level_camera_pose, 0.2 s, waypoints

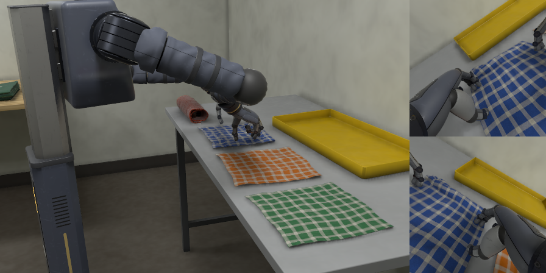R 127 496 1468, -5 97 22, 95 -2 31, 52, tips 15 13 124, 24 79 126, 6 80 126, -10 40 66, -21 39 60. L 83 495 1679, 5 98 -22, -99 3 -11, 52, tips 15 -13 125, 24 -80 125, 6 -80 126, -10 -40 66, -21 -39 60. Base. Camera 530, -1 32 95, 100 4 0
R532624617495597522595498531052t500500500i500500500m500500500r500500500l500500500 L521624670505598478401503489052t500500500i500500500m500500500r500500500l500500500 B500500500

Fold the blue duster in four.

R532628617495597522595498531043t500504500i500495500m500494500r500501500 L520628670505598479401503488044t500496500i500505500m500505500
